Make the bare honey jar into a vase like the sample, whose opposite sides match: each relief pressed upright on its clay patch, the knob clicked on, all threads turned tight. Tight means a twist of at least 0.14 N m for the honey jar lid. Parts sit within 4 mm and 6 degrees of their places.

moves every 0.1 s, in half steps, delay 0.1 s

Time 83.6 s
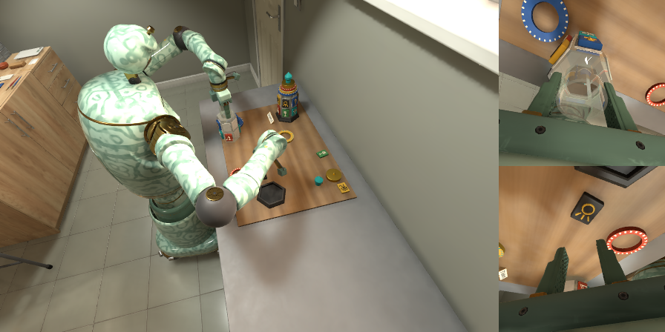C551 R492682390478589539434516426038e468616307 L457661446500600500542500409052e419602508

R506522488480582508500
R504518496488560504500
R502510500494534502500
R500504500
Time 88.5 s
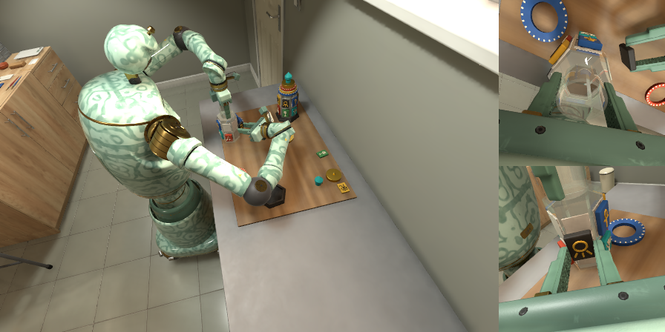C551 R474673437421530554557500582031e489656340 L457661446500600500542500409052e419602508

R472498518504502504500
R476498516
R478500512
R484500510
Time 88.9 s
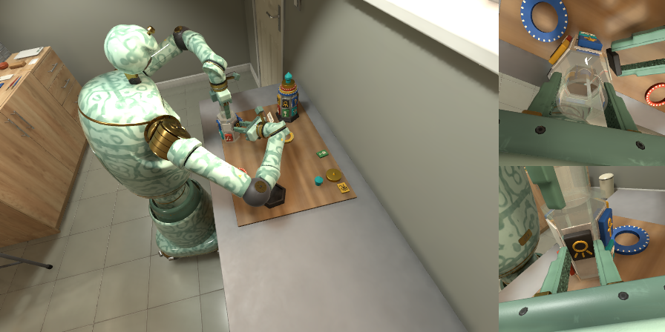C551 R469673440421527555557500582031e488658341 L457661446500600500542500409052e419602508

R488500508
hold
hold
R490502506500500502510
R490502506500500502507
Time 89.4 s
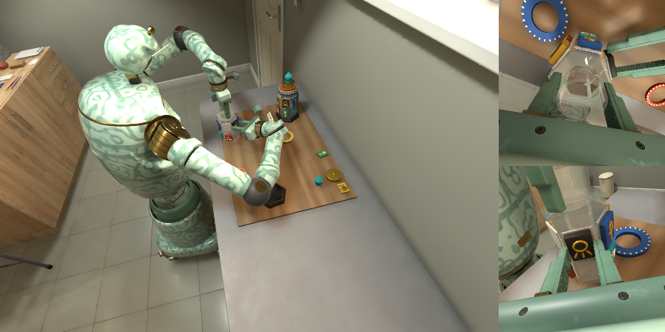C551 R468673441421528555558500582031e488658342 L457661446500600500542500409052e418602508

hold
R496500502
hold
hold
R522500484
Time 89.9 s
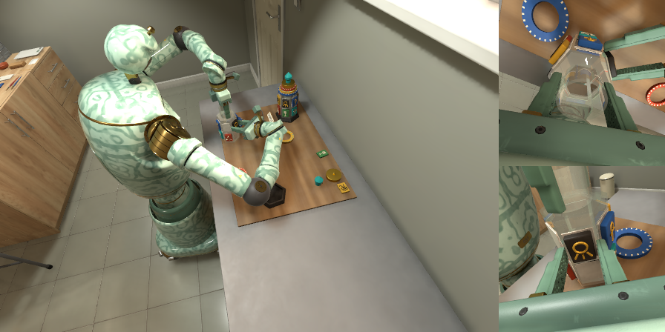C551 R467673441421527555557500582038e488659342 L457661446500600500542500409052e418602508

R546500469496502502500
R550502467470510510500
R536504478442520521500
R536504482422528527500
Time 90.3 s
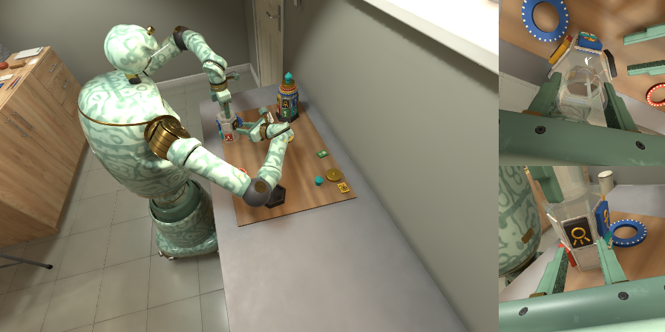C551 R473673437422528555558504581038e488656340 L457661446500600500542500409052e419602508

R542504480414536531500
R552504477410542531500
R556504477412546531500
R562504479414550529500
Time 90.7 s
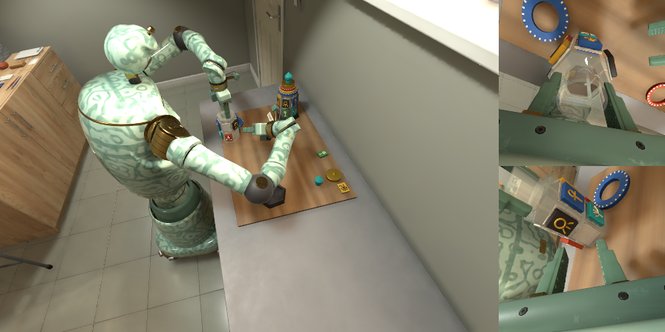C551 R482674432427545552567561542038e491649339 L457661446500600500542500409052e419602508

R566504477416552527500
R570502477418556525500
R572502477420560525500
R576502475422564523500
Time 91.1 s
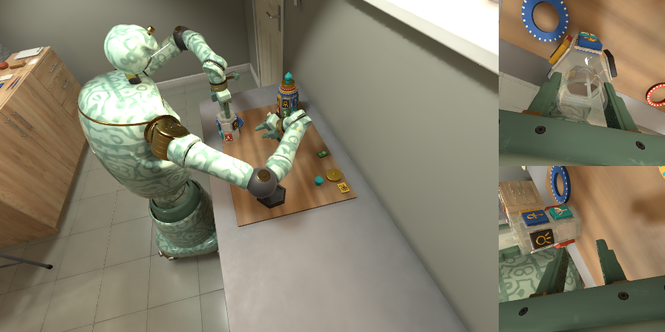C551 R496675428435560546554580473038e494643341 L457661446500600500542500409052e419602508

R576504475426568521500
R578504477428572519500
R580506477430574517500
R580504477434576515500
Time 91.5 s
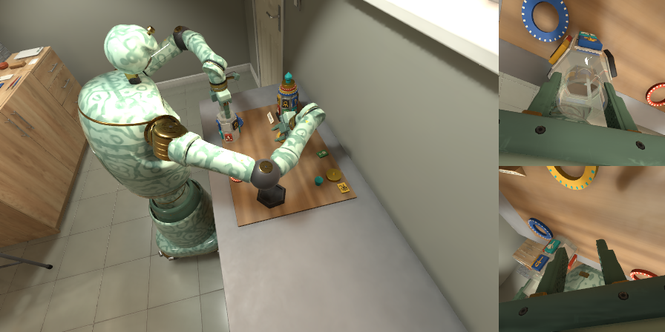C551 R512676423444573539513555417038e497638345 L457661446500600500542500409052e419602508

R580506479436578513500
R580508479438582511500
R576508479442584509500
R574508479446586505500
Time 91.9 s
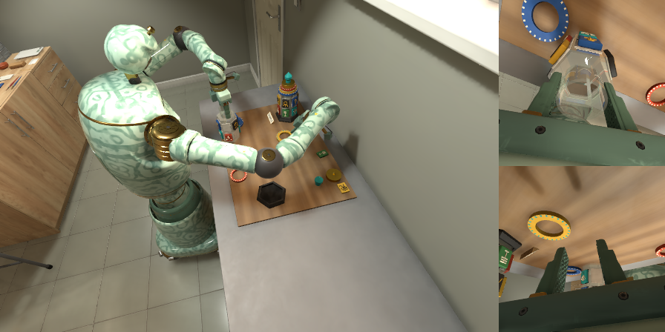C551 R529677418456584531458511410038e500634352 L457661446500600500542500409052e419602508

R572510481448588503500
R570512483452592501500
R566512483456592499500
R560516483460594496500
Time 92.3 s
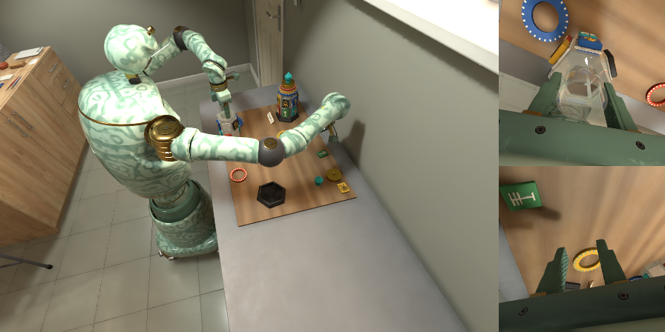C551 R543679414469593522412481456038e502631360 L457661446500600500542500409052e419602508

R554518487462594492500
R548520487466596490500
R540520490470598488500
R532522490476600486500
